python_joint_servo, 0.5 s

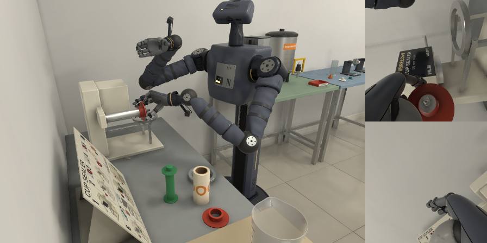R joints 64 32 -30 141 26 -88 136, 481 -69 521, 53 85 0, 85 -53 -2, 96, tips 15 -12 123, 21 106 124, 4 106 125, -13 107 122, -28 104 102. L joints 37 12 -48 114 23 -47 -46, 547 -101 243, 88 -24 -42, 14 96 -26, 96, tips 15 13 123, 24 -106 124, 6 -106 125, -10 -40 66, -21 -39 59. Torso joints 655. Base. Camera 1046 812 634, -57 -72 -40, -77 63 -2
right.servo_j([1.120, 0.550, -0.532, 2.466, 0.461, -1.541, 2.375])
right.gripper.move(0.096)
right.move_thumb(0.015, -0.012, 0.123)
right.move_index(0.021, 0.106, 0.124)
right.move_middle(0.004, 0.106, 0.125)
right.move_ring(-0.013, 0.107, 0.122)
right.move_little(-0.028, 0.104, 0.102)
left.servo_j([0.646, 0.217, -0.831, 1.994, 0.408, -0.823, -0.799])
left.gripper.move(0.096)
left.move_thumb(0.015, 0.013, 0.123)
left.move_index(0.024, -0.106, 0.124)
left.move_middle(0.006, -0.106, 0.125)
left.move_ring(-0.010, -0.040, 0.066)
left.move_little(-0.021, -0.039, 0.059)
torso.move(0.655)
base.move(0.000, 0.000, 0.000)

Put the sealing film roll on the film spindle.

left.servo_j([0.584, 0.241, -0.828, 2.110, 0.358, -0.879, -0.763])
left.move_thumb(0.015, 0.013, 0.122)
left.move_index(0.023, -0.106, 0.124)
left.move_middle(0.007, -0.106, 0.125)
left.move_little(-0.022, -0.039, 0.058)
